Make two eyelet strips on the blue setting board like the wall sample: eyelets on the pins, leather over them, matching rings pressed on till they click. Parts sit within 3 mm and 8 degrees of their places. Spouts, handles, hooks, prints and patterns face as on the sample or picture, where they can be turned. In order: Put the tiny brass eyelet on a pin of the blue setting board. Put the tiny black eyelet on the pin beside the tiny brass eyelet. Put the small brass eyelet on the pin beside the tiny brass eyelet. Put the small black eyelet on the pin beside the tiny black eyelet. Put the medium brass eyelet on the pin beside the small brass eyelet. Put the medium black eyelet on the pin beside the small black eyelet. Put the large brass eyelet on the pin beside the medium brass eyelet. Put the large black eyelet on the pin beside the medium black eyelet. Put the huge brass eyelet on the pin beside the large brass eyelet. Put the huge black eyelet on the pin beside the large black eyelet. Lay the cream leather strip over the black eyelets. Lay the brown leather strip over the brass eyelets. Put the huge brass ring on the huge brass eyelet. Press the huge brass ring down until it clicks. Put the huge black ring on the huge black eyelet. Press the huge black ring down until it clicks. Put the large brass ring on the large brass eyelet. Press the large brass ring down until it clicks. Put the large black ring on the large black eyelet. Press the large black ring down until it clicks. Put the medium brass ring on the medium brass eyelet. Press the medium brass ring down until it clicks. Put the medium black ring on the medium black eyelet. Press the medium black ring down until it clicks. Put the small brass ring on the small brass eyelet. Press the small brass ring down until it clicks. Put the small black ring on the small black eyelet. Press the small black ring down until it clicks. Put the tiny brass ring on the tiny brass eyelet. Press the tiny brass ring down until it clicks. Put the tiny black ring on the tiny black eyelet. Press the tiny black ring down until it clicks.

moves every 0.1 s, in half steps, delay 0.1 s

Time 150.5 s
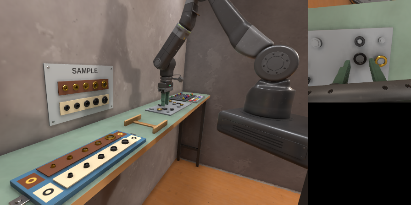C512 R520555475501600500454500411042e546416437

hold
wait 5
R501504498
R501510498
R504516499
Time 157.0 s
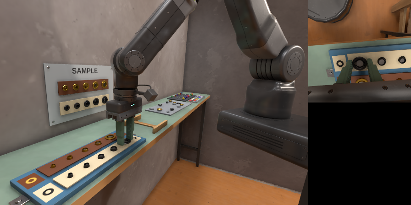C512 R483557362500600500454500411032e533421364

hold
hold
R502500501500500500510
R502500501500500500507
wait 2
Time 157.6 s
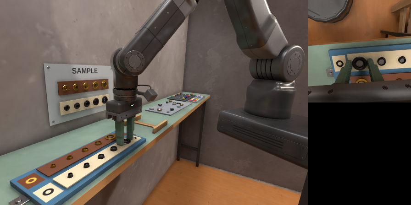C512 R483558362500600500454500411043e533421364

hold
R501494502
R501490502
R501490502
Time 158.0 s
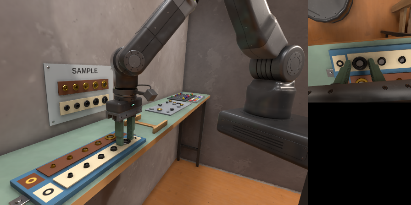C512 R483557362500600500454500411039e533421364

R501492502
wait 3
R502500501500500500485
hold
hold
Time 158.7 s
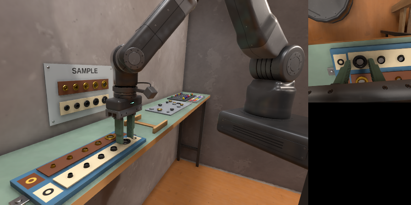C512 R483556362500600500454500411039e534420364

hold
hold
hold
R500502500
R502506499
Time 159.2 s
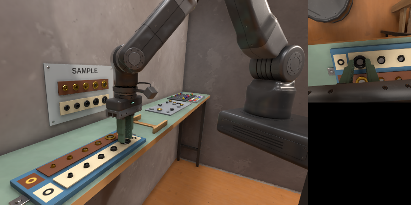C512 R483556362500600500454500411024e534420364

R502512499
R502518501
R502524501
R502530501
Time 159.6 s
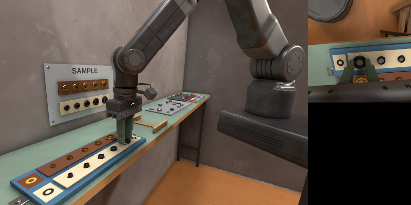C512 R483557362500600500454500411024e533420364

R502532501
hold
R502528501
R502520501
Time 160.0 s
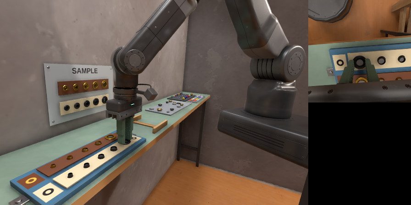C512 R483557362500600500454500411024e533421364

R502512501
R502506501500500500500
R502502501
hold
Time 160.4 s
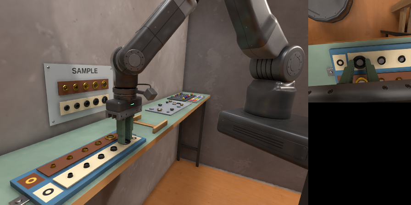C512 R483557362500600500454500411024e533421364

hold
R502490501500500500514
R504476507
R511466532
R521466561
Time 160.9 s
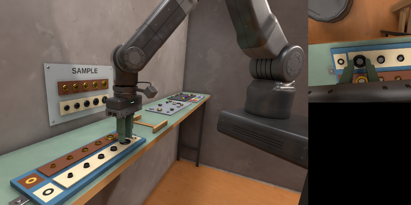C512 R483555362500600500454500411035e535419365

R526476590
R531488608
R534498617
R536500617
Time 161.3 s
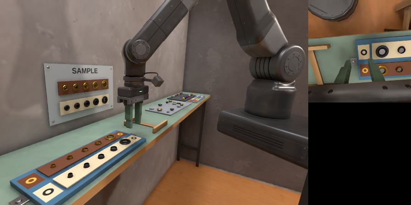C512 R488550380500600500454500411038e538413376

R536500617
R536498617
R536498617
R536500617
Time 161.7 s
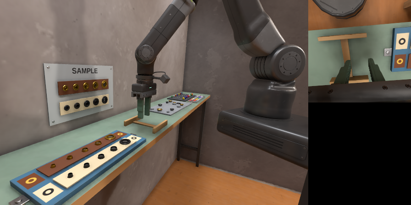C512 R495550405500600500454500411038e539410391

R536500617
R536500617
R536498617
R536498617
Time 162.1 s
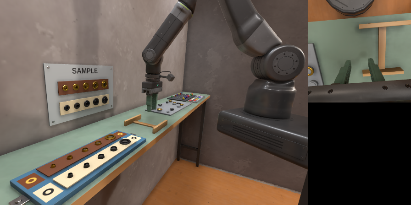C512 R503550430500600500454500411038e540410406

R535500613
R533502607
R529508592
R522516573
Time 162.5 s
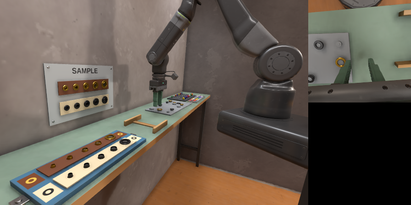C512 R510550454500600500454500411038e543411422

R513522542
R506522515
R504512501
R502504499
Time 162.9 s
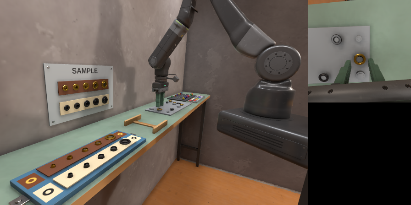C512 R512554465500600500454500411038e542415429

hold
hold
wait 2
R501496498
hold
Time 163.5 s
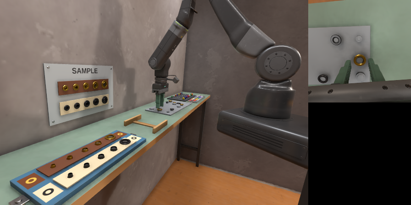C512 R512555465500600500454500411038e542416430

hold
hold
R504504499
R504510499
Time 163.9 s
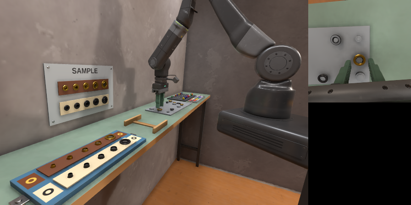C512 R512555465500600500454500411038e542415429

R504514499
R502512499
R502508499
R502506499
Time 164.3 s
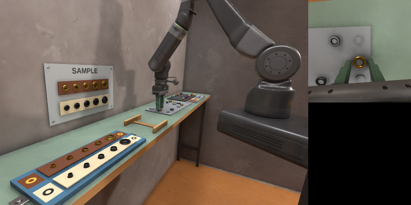C512 R513558465500600500454500411038e541417430

hold
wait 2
R502498499500500500462
hold
hold
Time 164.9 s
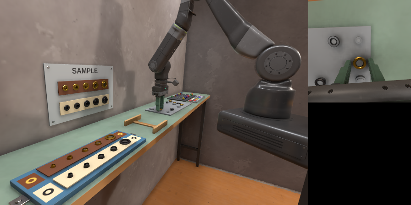C512 R513558465500600500454500411038e540418431

hold
hold
hold
R502490499
R501476498
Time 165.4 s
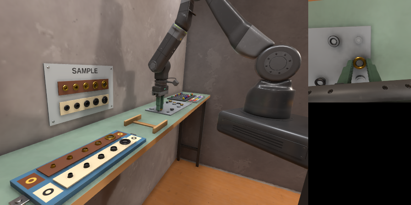C512 R513558465500600500454500411029e540418431

R495462481
R480458449
R466464418
R455482394
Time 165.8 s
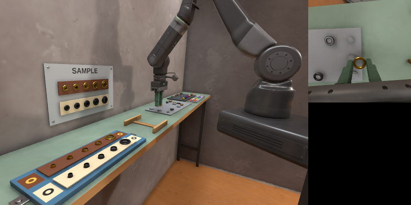C512 R509551458500600500454500411029e543413425

R450494383
R447498382
R447498382
R447500380
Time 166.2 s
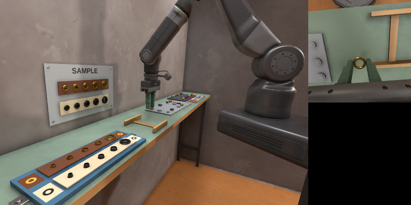C512 R498549433501600501454501411029e539411409

R447500380
R447498382
R447498382
R447500382
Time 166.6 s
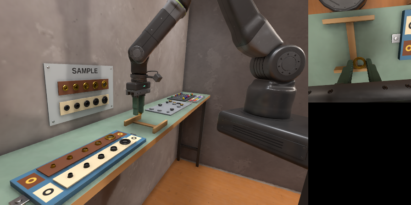C512 R487549407501600501454501411029e535413393

R447500382
R447500382
R447498382
R448500384
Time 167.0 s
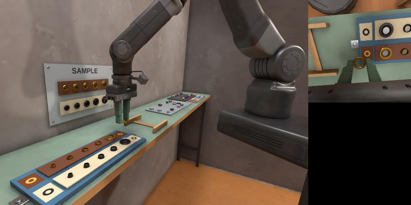C512 R475550382501600501454501411029e532417379

R452502393
R461510409
R473518437
R485524469
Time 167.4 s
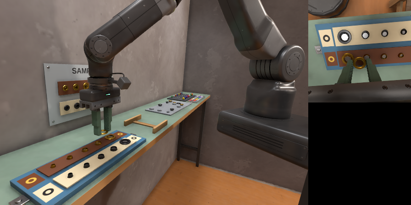C512 R465551360500600501454501411029e529424366

R495520491
hold
hold
R502498501
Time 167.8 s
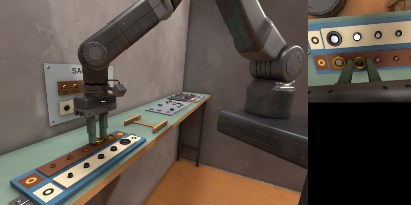C512 R464555357500600500454500411029e527428363

hold
hold
hold
R501498502
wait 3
R501504502
R501510502
R501512502
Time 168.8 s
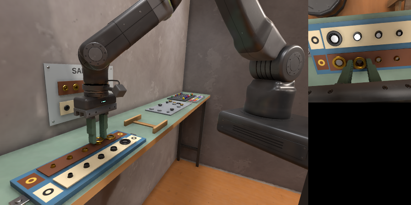C512 R464555358500600500454500411029e527428363

R501512502
R501508502
R502504499
R502502499
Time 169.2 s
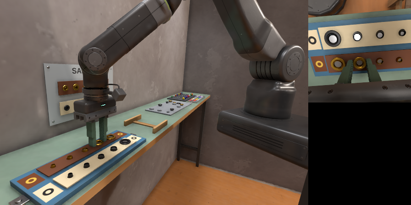C512 R464557358500600500454500411029e526430363

hold
hold
R502502501500500500510
R502502501500500500507
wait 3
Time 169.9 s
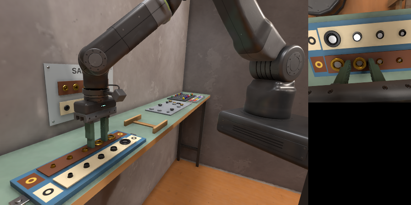C512 R464558358500600500454500411037e525430363

hold
R502496501
R502492501
R500490500
R500492500
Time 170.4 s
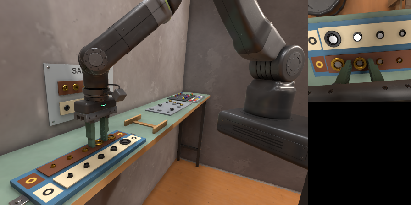C512 R464557358500600500454500411036e526429363

R502494499
R502496501
hold
hold
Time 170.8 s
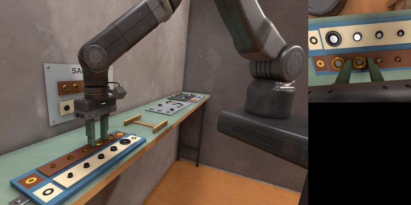C512 R464556358500600500454500411036e526429363

hold
R502498499500500500485
hold
hold
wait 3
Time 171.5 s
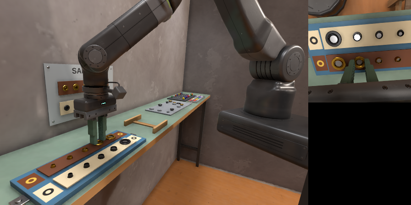C512 R464556358500600500454500411021e526429363

R501502502
R501506502
R501512502
R502516501
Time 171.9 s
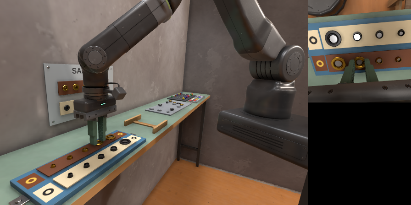C512 R464557358500600500454500411021e526429363

R502524501
R502530501
R502534501
hold
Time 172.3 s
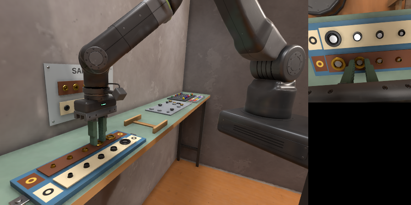C512 R464557358500600500454500411021e525430363

R502528499
R502520499
R502512499
R502506499
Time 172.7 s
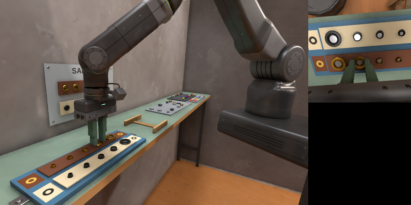C512 R464557358500600500454500411021e526430363

R502502501
hold
hold
R502488501500500500518
R504474507
